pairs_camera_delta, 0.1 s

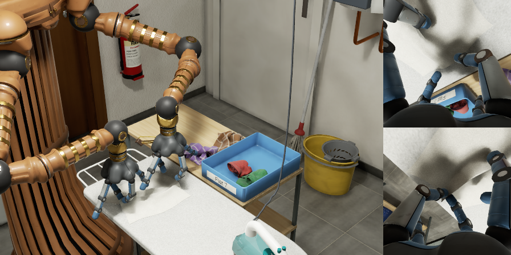R -247 257 1921, 2 86 52, 75 33 -57, 0, tips 0 -10 175, 116 0 177, 0 8 174, -128 0 172. L -80 171 2027, 2 86 52, -76 -32 57, 50, tips 0 35 179, 146 0 158, 0 -34 179, -143 0 160. Base. Camera 2124, -2 -86 -52

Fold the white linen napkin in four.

R: position x=+0 y=-1 z=-1 thumb thumb_x=+0 thumb_y=+16 thumb_z=-10 index index_x=+0 index_y=+0 index_z=+0 middle middle_x=+0 middle_y=-22 middle_z=-17 ring ring_x=-1 ring_y=+0 ring_z=-1 | L: position x=-1 y=+1 z=+1 grip=+1 thumb thumb_x=+0 thumb_y=+0 thumb_z=+0 index index_x=+0 index_y=+0 index_z=-1 middle middle_x=+0 middle_y=+0 middle_z=+0 ring ring_x=-3 ring_y=+0 ring_z=-3 | base forward=+0 left=+0 turn_left=+0.0
